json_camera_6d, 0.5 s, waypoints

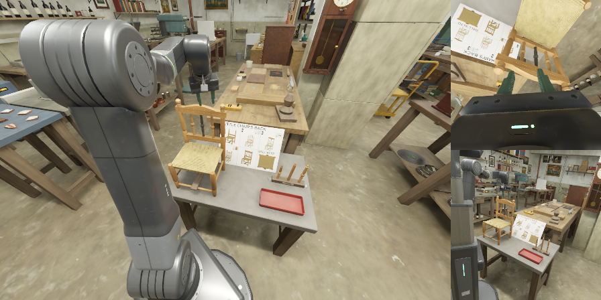R -85 -220 680, 0 45 89, -97 21 -11, 48. Base. Head -43 42. Camera 816, 0 -74 -67
{"arm": {"position": [-0.085, -0.220, 0.680], "rotation": [0.240, 0.865, -0.441, -0.971, 0.212, -0.113], "gripper": 0.048}, "base": [0.000, 0.000, 0.000], "head": [-0.746, 0.734]}

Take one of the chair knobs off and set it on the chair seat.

{"arm": {"position": [-0.015, -0.242, 0.684], "rotation": [0.023, 0.921, -0.389, -1.000, 0.018, -0.017], "gripper": 0.048}, "base": [0.000, 0.000, 0.000], "head": [-0.746, 0.734]}
